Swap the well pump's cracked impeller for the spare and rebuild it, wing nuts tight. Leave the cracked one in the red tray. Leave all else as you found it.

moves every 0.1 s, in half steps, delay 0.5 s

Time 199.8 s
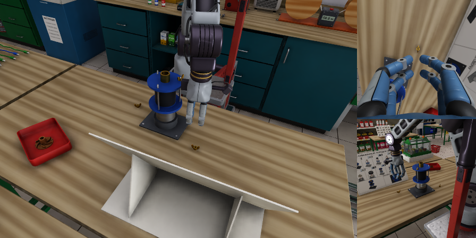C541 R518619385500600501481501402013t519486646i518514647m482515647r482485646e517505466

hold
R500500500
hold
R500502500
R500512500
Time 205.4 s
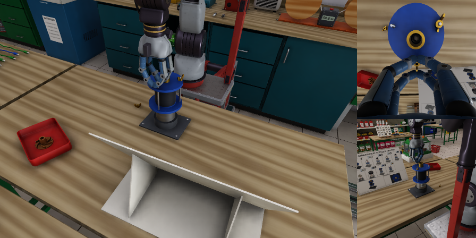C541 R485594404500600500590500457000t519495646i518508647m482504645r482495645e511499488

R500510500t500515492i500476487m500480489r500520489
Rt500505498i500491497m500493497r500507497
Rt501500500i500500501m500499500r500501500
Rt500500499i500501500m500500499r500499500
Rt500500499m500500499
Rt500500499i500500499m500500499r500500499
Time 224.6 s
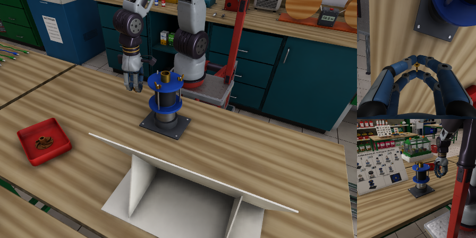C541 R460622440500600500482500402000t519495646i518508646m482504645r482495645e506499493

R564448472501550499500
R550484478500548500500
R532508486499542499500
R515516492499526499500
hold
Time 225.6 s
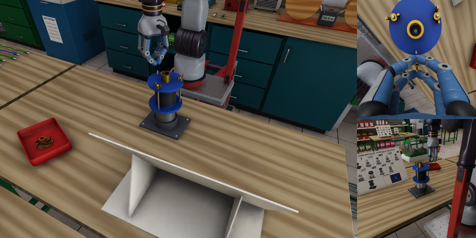C541 R481589432500600500417500444000t519495646i518508646m482504645r482495645e520498513

R511510485
R507510490
R503512494
R501512499
R500510500
R499508501
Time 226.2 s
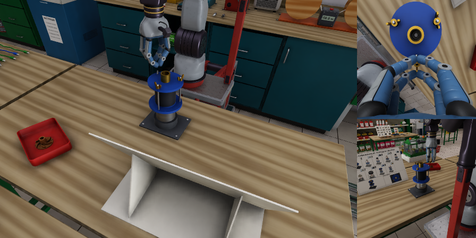C541 R483590429500600500418500443000t519495646i518508646m482504645r482495645e519498512

R499508501
R500506500
R500504500
R500502500
hold
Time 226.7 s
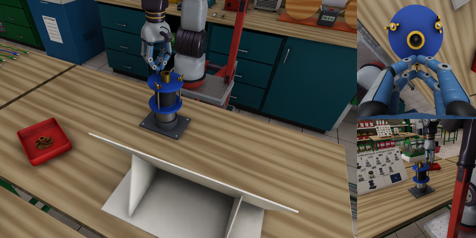C541 R484593428500600500418500443000t519495646i518508646m482504645r482495645e519498510

hold
R500506500t500520489i500469482m500474483r500526484
R500510500t500514493i500477489m500481490r500519490
R500508500t500505498i500492497m500493497r500507497
Rt500500499i500500499m500499500r500501500
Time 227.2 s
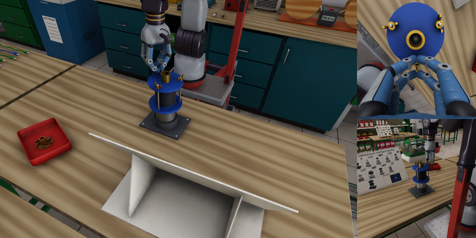C541 R484594428500600500418500443000t519495646i518508646m482504645r482495645e518498509

Rt500500499i500501500m500500499r500499500
Rt500500499m500500499
Rt500500499i500500499m500500499r500500499
Rt500498500i500502500m500502500r500498500
Rt500494500i500505499m500505500r500495500
Ri500505500m500506501
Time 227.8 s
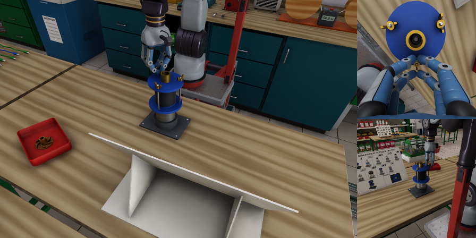C541 R484596428500600500418500443001t519493647i518510647m482506646r482493646e518497509

Ri500503500
R500498500i500500501
R500482500i500499500r500499501
R496468499504500501500t500501500m500498500r500500501
R476470494520500513500t500504500i500496500m500495500r500504501
R454486488534502523500i500495500r500505500
R461502489528502520500t500504500i500495500m500495500r500506500
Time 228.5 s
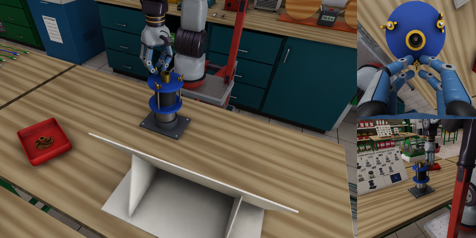C541 R484596428500600500418500443011t519487646i518514646m482511646r482488646e518498509

R484514496t500504500i500495500m500495500r500506500
R499518501t500504500i500495500
R500518503t500504501i500496500
R501510517t500503499i500494498m500493497r500507497
R506504532t500508496i500488494m500486494r500514494
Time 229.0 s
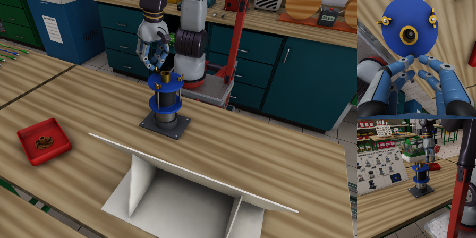C541 R479590427492599512417500444006t519489646i518511647m482509647r482490647e516497503

R523500540t500504498i500493497m500493497r500507497
R543500536m500493497r500507497
R553500522
R548502501t500502499m500494497
R529502478t500504498i500491496m500491496r500509496
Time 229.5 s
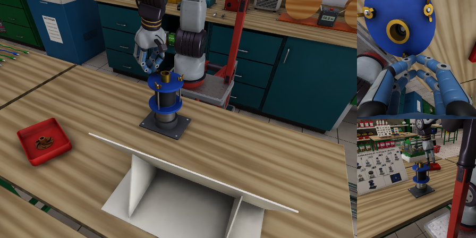C541 R477594428488598517417500444000t519494647i518507647m482506647r482493648e514498500

R507500463t500509496i500484493m500485493r500515493
R480502454t500512494i500482491m500481490r500519490
R459502459
R447502475m500482491
R447502495
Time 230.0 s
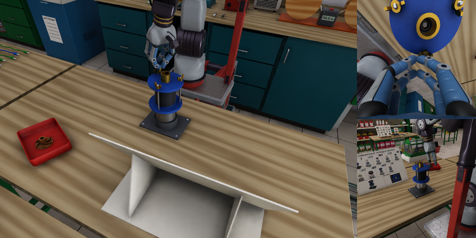C541 R486594435488598517417499444000t519495647i518507647m482506647r482494647e517497508

R467500518t500509495i500488494m500486493r500514493
R490500534t499503498i500496498m500495497r500506497
R519500545i500496498r500505497
R540502542t499502499i500496498
R552500529t500502498i500492496m500492496r500508496
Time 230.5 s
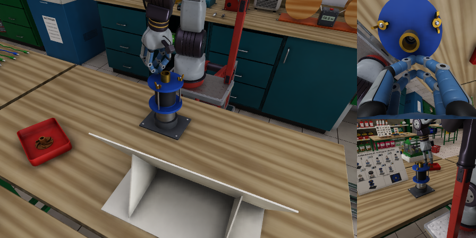C541 R482594426488598517417500444000t519494647i518504646m482505647r482495647e515498499

R551502506t500502499i500493497m500493497r500507497
R535500483t500502499i500496498m500495498r500505498
R516500465t500501499i500495498m500496498
R487502455
R464504456i500497499
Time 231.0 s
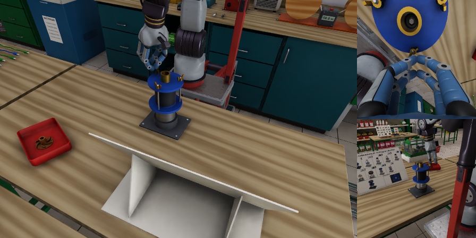C541 R479594433488598517417499444000t518496645i518507647m482506647r482494647e517497506

R449502470
R446502488r500504498
R461500513i500498499m500495498r500505498
R483500530t500507497i500494497m500490495r500510495
R512500543t500510496i500487494m500484492r500516492
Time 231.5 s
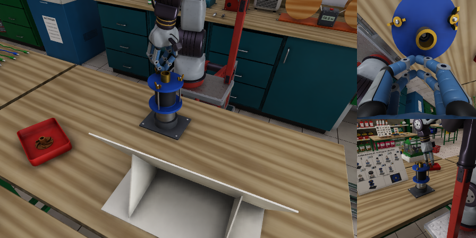C541 R486594430488598517417500444000t518492646i518504645m482506646r482494647e516497504

R533500544t499511495i500485492m500483491r500517491
R548500533t499509496i500484492m500483492
R553502516r500517491
R542502490t500510496i500483492m500483492r500517492
R523500469t500503499i500492497m500492497r500508497
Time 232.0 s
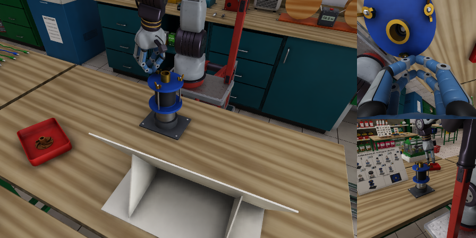C541 R477594429488598517417500444000t519494645i518505646m482506646r482494646e515498500

R494502456t500501499i500496498m500495498r500505498
R470502456t500502499m500496498r500505498
R450502465
R445502482t500503499i500498499
R456502506
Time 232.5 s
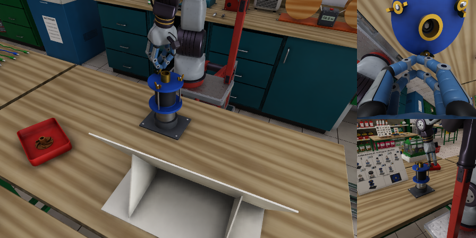C541 R486594435488598517417499444000t518495645i518506646m482505646r482494646e517497508

R476500526t500505498i500494498m500493497r500507497
R503500541t500509495i500488494m500487493r500513493
R526500546t499510495i500485492m500484492r500516491
R545500536t499502499i500494497m500494497r500507497
R555502523t500498500i500497498m500497498r500503498
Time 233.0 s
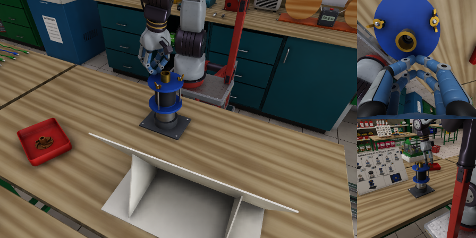C541 R479595426489598517417500444000t519492646i518506646m482506646r482494647e514498498

R547502497i500497499
R529500475r500503498
R503502459t500503499i500493497m500494497r500506497
R477502454t500503499i500496498m500495498r500505498
R456504462t500502500i500499500m500497499r500503499
